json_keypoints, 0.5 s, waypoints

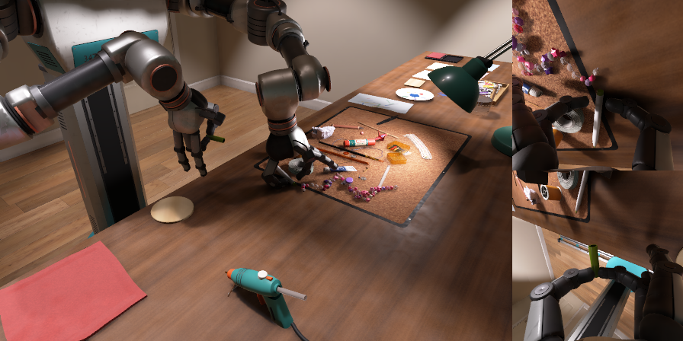R 515 -52 108, -10 56 -82, 15 -81 -57, 3, tips 0 -13 128, 23 78 145, 0 8 130, -23 77 145. L 674 51 3, 8 17 -98, -42 -89 -19, 22, tips 0 20 128, 23 -102 129, 0 -19 131, -23 -102 129. Camera 1077 -554 475, -55 65 -52, 77 64 -2
{"right": {"points": [527.1, -118.9, 206.7, 513.5, -42.4, 114.6, 516.9, -61.0, 101.4], "thumb": [0.0, -13.0, 128.2], "index": [23.0, 77.8, 145.0], "middle": [0.0, 7.7, 130.4], "ring": [-23.0, 77.5, 145.3]}, "left": {"points": [664.3, 30.6, 120.8, 665.3, 32.7, -1.0, 682.7, 69.8, 6.9], "thumb": [0.0, 20.0, 127.8], "index": [23.0, -102.2, 128.9], "middle": [0.0, -19.3, 130.6], "ring": [-23.0, -102.2, 128.9]}}

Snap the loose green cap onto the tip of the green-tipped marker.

{"right": {"points": [528.1, -118.9, 205.7, 514.8, -43.6, 112.7, 517.7, -59.8, 101.3], "thumb": [0.0, 0.5, 118.9], "index": [23.0, 78.3, 145.2], "middle": [0.0, -13.4, 115.4], "ring": [-23.0, 77.4, 145.4]}, "left": {"points": [664.7, 31.1, 118.1, 667.5, 37.4, -2.8, 681.2, 66.6, 3.5], "thumb": [0.0, 16.2, 128.8], "index": [23.0, -102.0, 128.9], "middle": [0.0, -14.3, 130.6], "ring": [-23.0, -102.0, 128.9]}}
